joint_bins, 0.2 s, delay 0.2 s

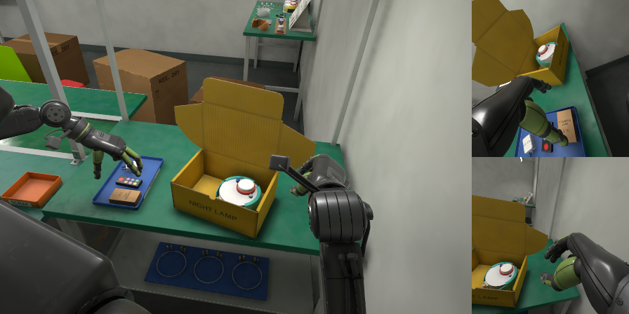R joints 23 37 4 132 43 -83 47, 482 -231 297, 39 45 -80, 92 -20 34, 26, tips 15 26 125, 24 68 125, 6 68 125, -10 40 66, -21 39 60. L joints 46 70 -51 106 98 -56 -31, 446 270 138, 0 -8 -100, -56 83 -6, 96, tips 15 10 124, 24 -104 125, 7 -104 125, -10 -40 66, -22 -39 60. Torso joints 443. Base. Camera 2 -298 716, 72 33 -62, 44 -90 4

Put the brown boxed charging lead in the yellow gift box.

128 128 128 128 128 128 128 69 128 128 128 128 128 128 128 128 128 128 128 128 128 128 128 122 121 126 115 131 124 98 255 128 128 128 128 128 128 128 128 128 128 128 128 128 128 128 128 128 128 128
